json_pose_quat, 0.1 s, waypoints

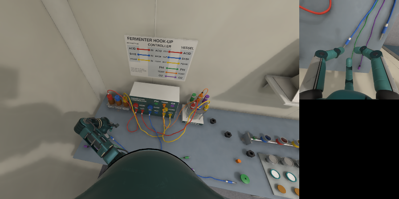R 402 281 118, -1 -1 -100, -84 54 1, 30, tips 0 -23 153, 20 12 153, -20 12 153. Base. Camera 105 -1 869, 61 -1 -79, -1 -100 0
{"arm": {"position": [0.402, 0.281, 0.118], "rotation": [0.008, 0.478, -0.879, 0.000], "gripper": 0.030, "thumb": [0.000, -0.023, 0.153], "index": [0.020, 0.012, 0.153], "middle": [-0.020, 0.012, 0.153]}, "base": [0.000, 0.000, 0.000]}

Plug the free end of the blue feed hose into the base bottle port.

{"arm": {"position": [0.402, 0.282, 0.084], "rotation": [0.008, 0.480, -0.877, 0.002]}}
